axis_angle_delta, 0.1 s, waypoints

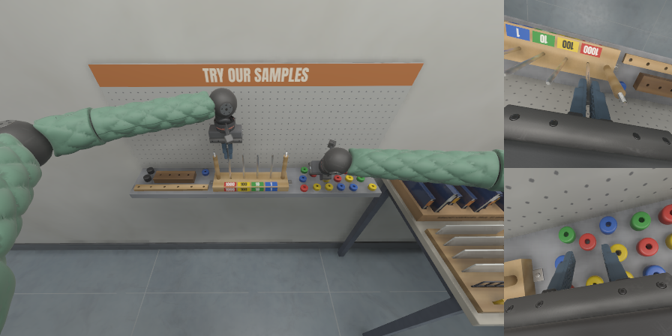R 747 -279 49, 57 0 -82, -1 -100 0, 42. L 735 81 158, 0 0 -100, 0 100 0, 7. Base. Head 0 44. Camera 148 -4 663, 71 0 -70, -1 -100 0

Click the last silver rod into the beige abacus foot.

right position: 0.0 0.0 0.0; rotation: -0.20 0.02 0.98 0.3
left position: 0.1 0.0 0.0; rotation: -0.47 -0.88 0.11 0.4; gripper: 0.0
base: 0.0 0.0 0.0
head: 0.1 0.0
